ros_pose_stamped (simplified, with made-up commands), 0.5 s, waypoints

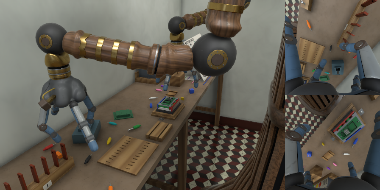R 406 -197 129, 0 0 -100, 100 0 0, 189, tips 0 -103 179, 146 0 157, 0 106 180, -146 0 158. L 523 419 158, 1 0 -100, 36 93 0, 71, tips 0 45 179, 146 0 158, 0 -45 179, -144 0 160. Base. Camera 35 820 513, 46 -80 -39, -88 -47 -5
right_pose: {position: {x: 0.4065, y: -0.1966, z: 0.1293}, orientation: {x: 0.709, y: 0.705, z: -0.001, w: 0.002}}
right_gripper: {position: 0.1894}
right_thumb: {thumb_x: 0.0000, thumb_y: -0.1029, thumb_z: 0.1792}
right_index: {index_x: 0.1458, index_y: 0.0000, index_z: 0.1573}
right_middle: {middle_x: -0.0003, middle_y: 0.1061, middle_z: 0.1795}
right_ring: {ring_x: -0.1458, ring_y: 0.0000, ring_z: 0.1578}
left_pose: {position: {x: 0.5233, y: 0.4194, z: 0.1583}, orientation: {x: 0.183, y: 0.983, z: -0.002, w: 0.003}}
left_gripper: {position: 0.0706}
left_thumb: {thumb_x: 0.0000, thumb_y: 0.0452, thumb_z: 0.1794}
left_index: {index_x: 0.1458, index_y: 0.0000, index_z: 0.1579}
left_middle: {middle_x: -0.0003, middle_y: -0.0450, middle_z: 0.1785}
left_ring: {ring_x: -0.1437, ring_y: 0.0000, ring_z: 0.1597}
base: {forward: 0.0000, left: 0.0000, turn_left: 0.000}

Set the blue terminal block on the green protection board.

right_pose: {position: {x: 0.4034, y: -0.2190, z: 0.1294}, orientation: {x: 0.730, y: 0.683, z: 0.003, w: 0.003}}
right_gripper: {position: 0.1581}
right_thumb: {thumb_x: 0.0000, thumb_y: -0.0900, thumb_z: 0.1792}
right_index: {index_x: 0.1464, index_y: 0.0000, index_z: 0.1570}
right_middle: {middle_x: -0.0003, middle_y: 0.0860, middle_z: 0.1794}
right_ring: {ring_x: -0.1452, ring_y: 0.0000, ring_z: 0.1578}
left_pose: {position: {x: 0.5232, y: 0.4191, z: 0.1585}, orientation: {x: 0.183, y: 0.983, z: -0.001, w: 0.003}}
left_gripper: {position: 0.0708}
left_thumb: {thumb_x: 0.0000, thumb_y: 0.0453, thumb_z: 0.1794}
left_index: {index_x: 0.1458, index_y: 0.0000, index_z: 0.1581}
left_middle: {middle_x: 0.0001, middle_y: -0.0455, middle_z: 0.1786}
left_ring: {ring_x: -0.1469, ring_y: 0.0000, ring_z: 0.1565}
base: {forward: 0.0001, left: -0.0001, turn_left: 0.000}
